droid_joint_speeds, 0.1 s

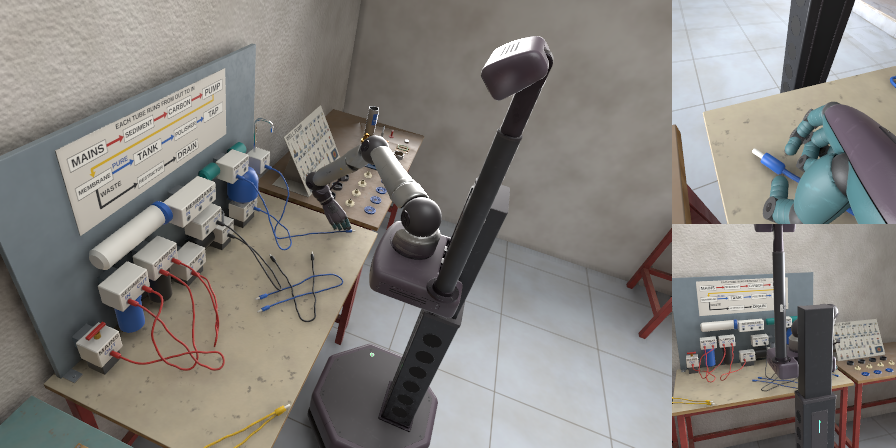R joints 49 86 25 57 136 -89 37, 356 -352 30, -33 -36 -87, -74 67 0, 13, tips 18 28 106, 17 67 108, 6 43 74, -10 40 66, -21 39 60. Torso joints 778. Base. Camera 44 1063 1161, 19 -76 -62, -93 -35 14

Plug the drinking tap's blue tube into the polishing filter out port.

[0.05, 0.20, 0.02, -0.25, 0.11, -0.04, 0.06, 0.86, 0.000, 0.000, 0.000, 0.000, 0.000, 0.000, 0.000, 0.000, 0.000, 0.000, 0.000, 0.000, 0.000, 0.000, 0.000, 0.000, 0.000, 0.000, 0.00]
